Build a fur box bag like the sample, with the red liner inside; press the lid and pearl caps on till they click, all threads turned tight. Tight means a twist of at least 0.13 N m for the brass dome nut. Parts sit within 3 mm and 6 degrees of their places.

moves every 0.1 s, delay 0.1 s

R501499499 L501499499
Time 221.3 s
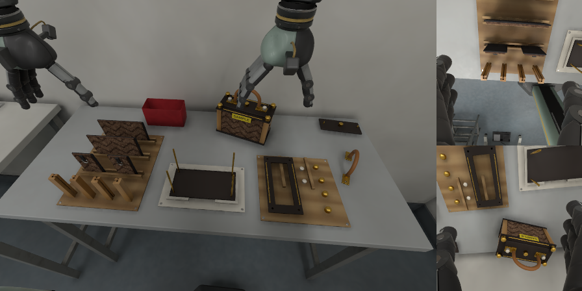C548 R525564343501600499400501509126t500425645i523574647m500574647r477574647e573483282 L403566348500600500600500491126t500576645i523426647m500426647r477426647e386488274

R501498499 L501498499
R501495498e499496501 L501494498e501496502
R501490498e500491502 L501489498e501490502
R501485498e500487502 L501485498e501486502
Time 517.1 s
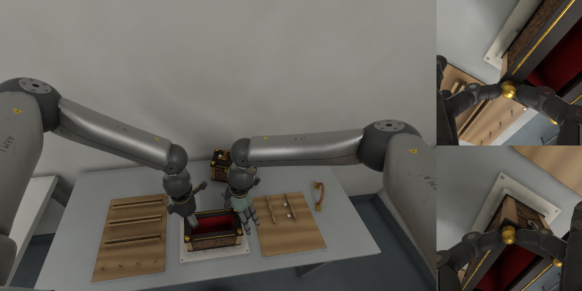C548 R510673326500600499568500427015t500482628i523582644m500515631r477582644e575568312 L467673322500600500562500422015t500517629i523422645m500484631r477420645e410553322

R501499499500465500500t500498500m500501500 L501499499500466500500t500502500
R500499499500452500500t500495500m500504499e491484505 L500500498500452500500t500504500m500497500
R499499498500448500500t500495500 L499500498500448500500t500503500m500497499
R500499498500446500500t500497500i500506496m500503500r500503498 L499499498500448501500e497509498
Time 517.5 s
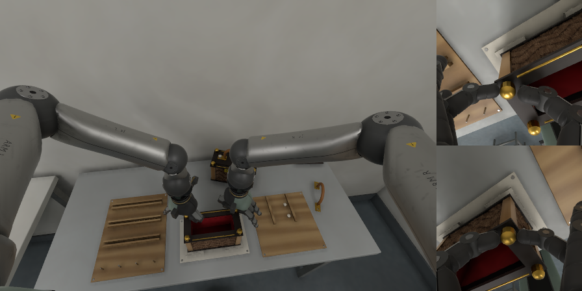C548 R510673326500600499596500472020t500479628i523582644m500517631r477582644e573564312 L467673321500600500593500464020t500519628i523422645m500481631r477420645e408556321

R501499498500445500500t500500501i500509494r500511493 L500499499500447501500i500491495m500499500r500492495
R501499499500446500500i500515490r500513492 L501499499501447500500t500501500i500486492r500486491
R501500499500446500500i500513491r500513491 L501500499501446500500i500486492r500485490
R500499499500446500500t500501500i500514489r500511492 L501500499500447500500t500501501i500487491m500501500r500487491
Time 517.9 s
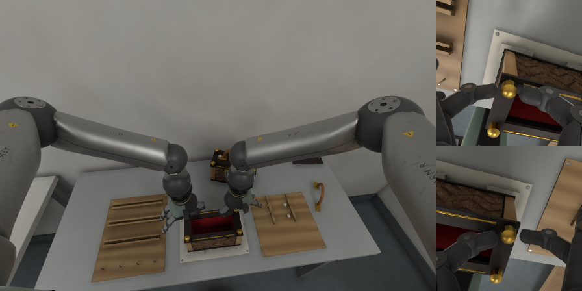C548 R510674326500600500585500552023t500478629i523590639m500519631r477593637e569557314 L467673321500600500590500543022t500520628i523412640m500480630r477410639e405561320

R500499499500447500500i500508493 L500499499500448500500i500489492r500490493e497509497
R500499499500460501500i500507494r500504496 L500499500500460500500i500492493r500494495
R501499499500482501500 L501499499500482500500i500495496
Rr500501499 Lr500497498
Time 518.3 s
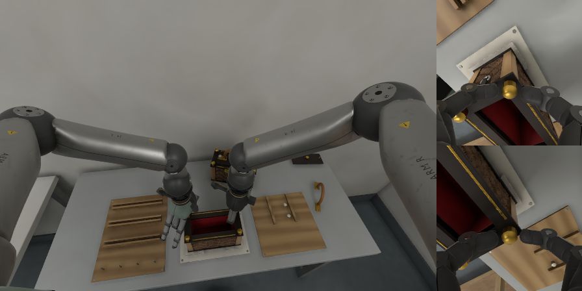C548 R510674326500600500536500593023t500479629i523601630m500519631r477601631e565551315 L467673322500600500546500589023t500521629i523399631m500481630r477400631e404566318

R501499499r500502498 Li500497497
Rm500499500r500504497 Li500498498r500498498
Rt500504500m500496500 Lt500496500i500499499m500504500
R500499499500501500500t500505500m500495500 L500499499500501500500t500495500m500505500
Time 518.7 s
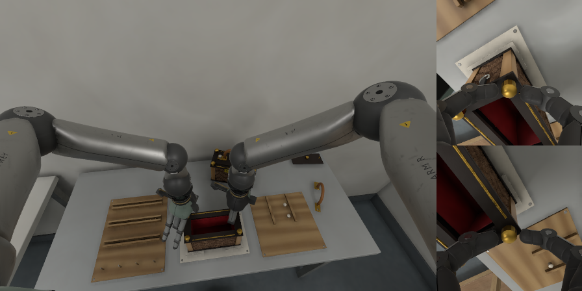C548 R510674326499600500535501594021t500479629i523603629m500518631r477601631e565551315 L467673322500600500545501589021t500520629i523399631m500482630r477397629e403566318

R500499499500502500500m500495500 L500499499500502500500m500505500
R501499498500502500500t500504500m500495500 Lt500496500m500505500
R501500498500502500500t500500499m500497498 L501500499500502500500t500500499m500503498r500501501
Rt500504497i500496503m500491494r500497503 Lt500496497i500501501m500509495r500505504
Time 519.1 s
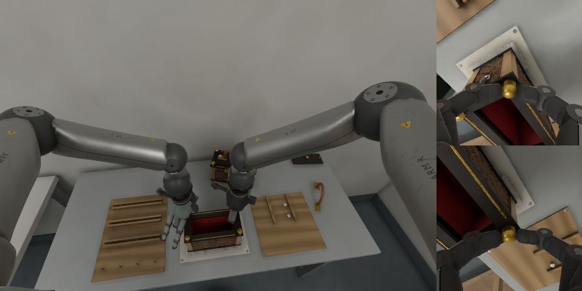C548 R510674326499600500537501593014t500483629i523603629m500515632r477602629e565551315 L467673322500600499547501588014t500517629i523399631m500485631r477397629e403566318

R500500499500514500500t500507495i500494505m500485491r500494505 L500499499500514500500t500493495i500504504m500514491r500506505
R500499498500534500500t500508495i500494505m500485491r500494505 L500499499500533500500t500492495i500507506m500515491r500506505
R500499498500547500500t500509496i500494505m500484492r500494505 L501499499501546500500t500491495i500507506m500515492r500506505
R501499498500552500500i500494505r500494505 L501499499501551500500t500491496i500506505r500506505e508488505
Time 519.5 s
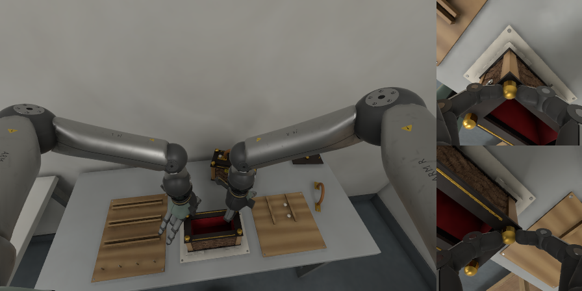C548 R510674326500600499566501575012t500484628i523597634m500514630r477597634e567553315 L467673321500600499573501568012t500516628i523404635m500486629r477403634e404564318

R501499499500555500500t500508496i500493505r500493505 L501499499500554500500i500505504r500507505
R500499499500554500500i500493504m500484491 L502499499500553500500r500507504
R500500499500555500500 L502499499500554500500
R500500499500554500500i500494503r500496502e505514497 L501499499500553500500i500501501r500506503
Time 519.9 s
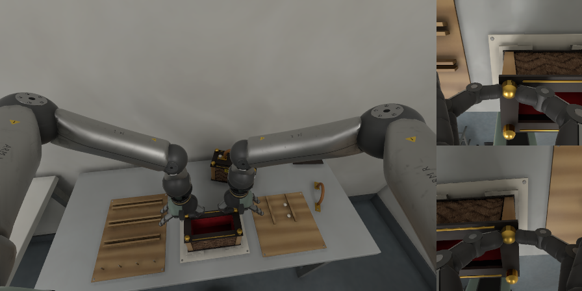C548 R510674326500600499600500503012t500484628i523588640m500513630r477590639e571560313 L467673322500600500600500494012t500515628i523411640m500486630r477412640e407559320

R500499499500554500500i500493504r500496503 L501499499500553500500m500516491r500507504
R500500499500553499500i500493504r500495503 L501499499500553500500e510488504
R500500499500540499500 L501499499500540500500r500506503
R501500499501519500500i500496501r500500499 L501499499500518500500
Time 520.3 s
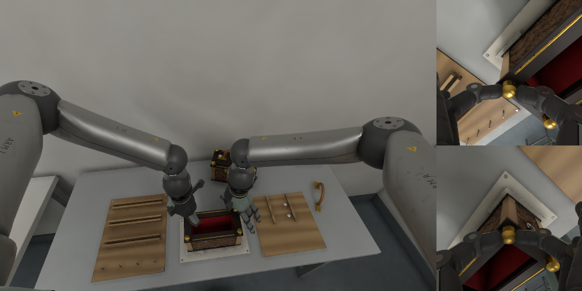C548 R510673326500600499573499432012t500484628i523581644m500513630r477585642e574567312 L467673322500600500567500426012t500515628i523411640m500486630r477419644e410554322

Rr500500499
R501499499500500500500i500498501r500498501
Rr500495503
Rm500485491r500495503 Lt500493496r500501500
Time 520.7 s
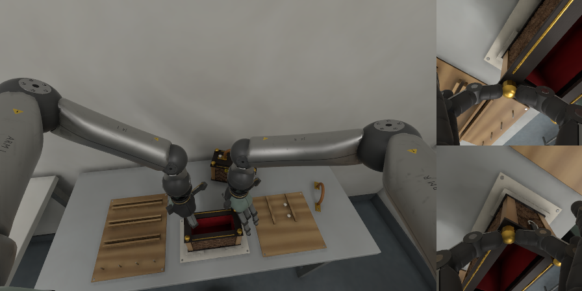C548 R510673326500600499567500425012t500484628i523578645m500513630r477582643e575568311 L467673322500600500561500421012t500515628i523411640m500486630r477421645e410553322

Rt500504498m500492496r500499500 Lt500496498m500508496
R501500499500499500500t500499500i500500499m500499500r500503498 L502499498500499500500t500501500m500501500r500499500
R501500499500498500500m500501500 L502499499500498500500m500499500r500499500
R501499499500498500500t500499500 L501500499500498500500t500501500
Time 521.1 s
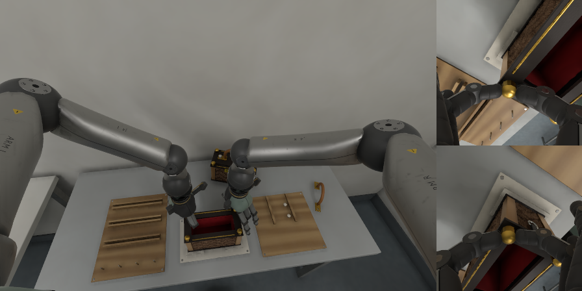C548 R510674326500600499567500426014t500483628i523577645m500514631r477582643e574568311 L467673322500600500562500421014t500516628i523411640m500484631r477421645e410553322

R500499499500485500500t500499500i500501500m500501500 L501500499500486500500t500501500m500500499
R500500499500465500500t500498500 L500499499500466500500t500502500m500499500
R500499499500452500500t500496500m500504499 L500499498500453500500t500504500m500497500
R500499499500447500500t500495500 L500499498500448501500m500497499e496510498
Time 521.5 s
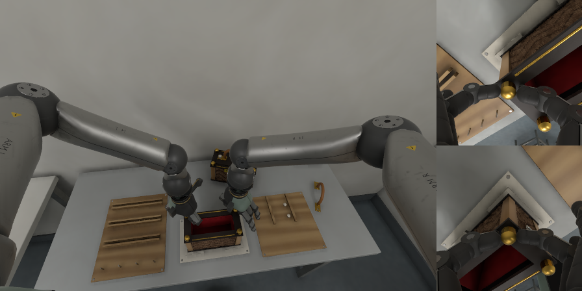C548 R510674326500600499589500454017t500481628i523578645m500516631r477583643e573566312 L467673322500600500584500446017t500518628i523411640m500483631r477421645e409555321

R501499499500446500500t500497500i500501499m500503500r500502499 L500500498500446501500m500498499
R501499498500446500500t500500501i500513493r500510494 L501499499500447500500i500496497r500492496
R500499499500446500500i500514492r500513491e489481504 L500499499500447500500i500493495m500500501r500486492
R500499499500446500500i500517489r500513491 L500499500500447500500i500489492r500483489
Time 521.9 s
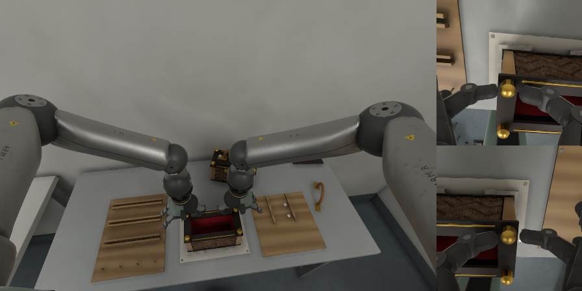C548 R510674326500600500594500533023t500478629i523585641m500519631r477589639e570559314 L467673321500600499597500523022t500521628i523410639m500480630r477417643e406560320

R500499499500445500500i500513491r500510493 L500500499500446500500i500493494r500487491e497510497
R501499499500447500500i500510493r500506495 L500500499500447501500t500500501i500495496r500490492
R501499499500460500500r500504497 L501499499501460501500r500493495
R501499499500482500500i500502498 L501499499501482500500i500493494
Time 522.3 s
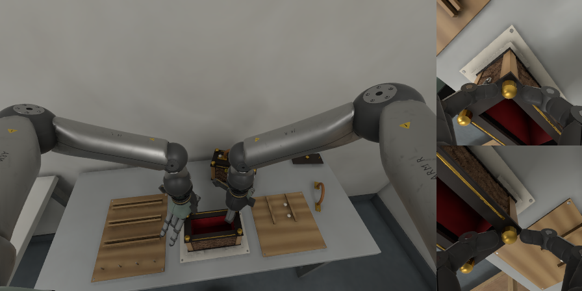C548 R510673326500600500543500590022t500479629i523601630m500519631r477600631e565551315 L467673322500600499552501585023t500521629i523403634m500481631r477401632e404565318

Rr500504497 L501499499500496500500i500496496
Ri500501499r500502498 Lr500499499
Rm500499500 Lm500501500
Rt500504500m500496500 Lt500496500m500504500
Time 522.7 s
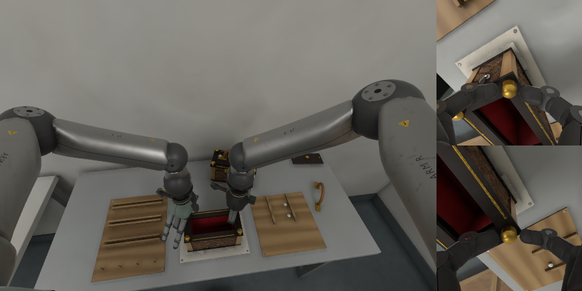C548 R510673326500600500535500594022t500479629i523600632m500519631r477602629e564550315 L467673322500600499545501589023t500521629i523398630m500481631r477398630e404566318

Rt500505500m500495500 L500499499500501500500t500495500m500505500
R500499498500501500500m500495500 L500499499500502500500m500505500
R501499498500502500500t500504500m500495500 L500499499500502500500t500496500m500502500
R501500499500502501500t500501499i500501499m500496498r500499501 L500499499500502500500t500500499m500504498
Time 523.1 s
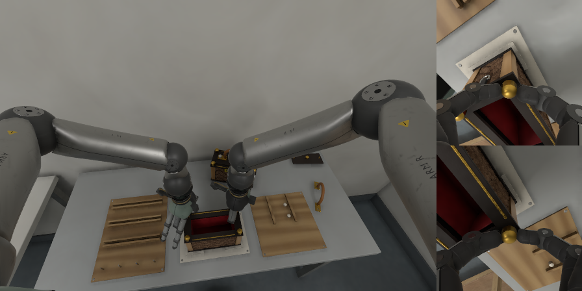C548 R510673326500600500536500593015t500483629i523601631m500516631r477602629e564550315 L467673322500600499547501588015t500517629i523398629m500484631r477398629e404566318

R500500499500502501500t500504497i500498501m500490494r500495504 Lt500496497i500504503m500510494r500505504
R500500499500514500500t500508494i500495504m500485490r500494505 L501500499500514500500t500493495i500506505m500515491r500506505
R500499498500534500500i500494505m500485491r500494505 L501499499501533500500t500492495i500506505m500515491r500506505
R501499498500547500500t500509495i500495504m500484491r500494505 L501499499501546500500t500491495i500506505m500516492r500506505
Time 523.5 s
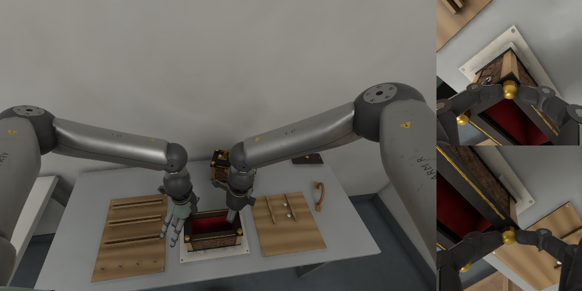C548 R510674326500600499551501586012t500484628i523595636m500514630r477598633e565551315 L467673321500600499561501580012t500516628i523402632m500486630r477402633e404565318

R501499498500552500500i500496503r500494505 L501499499500551500500i500506505r500506505e507487505
R500499499500553500500r500493505 L501498499500552500500i500507504r500507505
R500499499500554500500i500497502r500494504 L501499499500553500500i500507504m500516491r500507504
R500499499501554500500 L501499499500554500500i500507504r500505503
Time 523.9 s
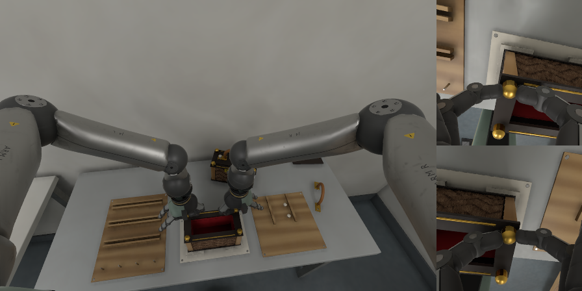C548 R510674326500600499597500524012t500484628i523591639m500514630r477590639e570558314 L467673321500600500599500515012t500516628i523410638m500486631r477409639e406561320

R500499499501555500500r500497502 L501499499500554500500i500507504r500506504
R500499499500554500500r500496502 L502499499500552500500i500506504r500507504e509486505
R501499499500553500500 L502499499500552500500i500506503r500504502
R501499499500540500500i500499501 L502499499500540500500t500492496i500506503
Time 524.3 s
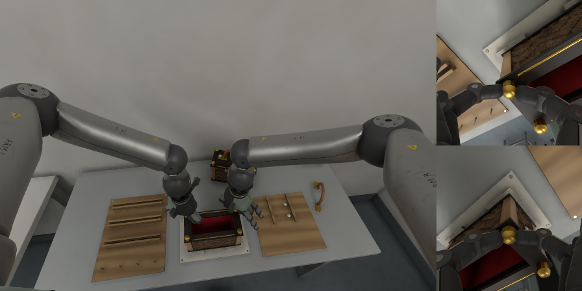C548 R510673326500600500578500437012t500484628i523589640m500514630r477585642e574567312 L467673322500600500573500431012t500516628i523418643m500486631r477418644e410554322

R501499499500518500500r500497502 L502499499500518500500r500502501
Ri500499500r500496502
hold
Rt500508496i500502498r500499500 Lm500515491
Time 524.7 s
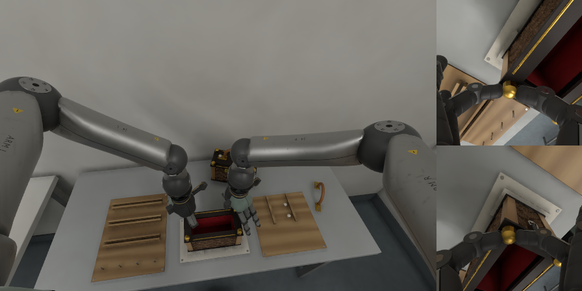C548 R510673326500600499567500425012t500484628i523586642m500514630r477582644e575568311 L467673322500600500561500420012t500516628i523422645m500486631r477419644e411553322

Rt500504498i500503498m500492496r500501499 Lt500496498m500508496
R501499499500499500500t500499500i500503498m500499500r500502499 L502499498500499500500t500501500m500501500r500499500
R501499499500498500500m500501500 L502499498500498500500m500499500
R501500499500498500500 L501499499500497500500t500501500
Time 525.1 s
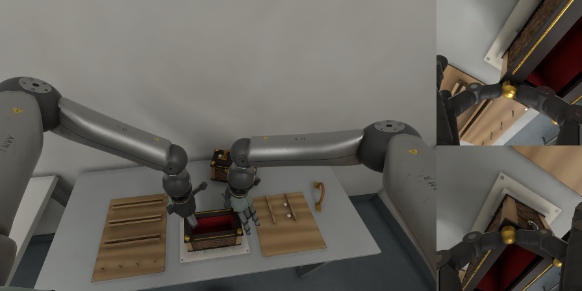C548 R510673326500600499567500426014t500483629i523584643m500515631r477582643e575568311 L467673322500600500561500421014t500517628i523422645m500485631r477419644e411553322

R500500499500486500500t500499499m500501499 L501499499500485500500t500501500m500500499
R500499499500466500500t500498500e493487504 L501499498500466500500t500502500m500500499
R500499499500452500500t500496500m500504500 L500500498500453500500t500504500m500497499
R500499499500446500500t500496500m500503500 L500500498500448500500t500503500
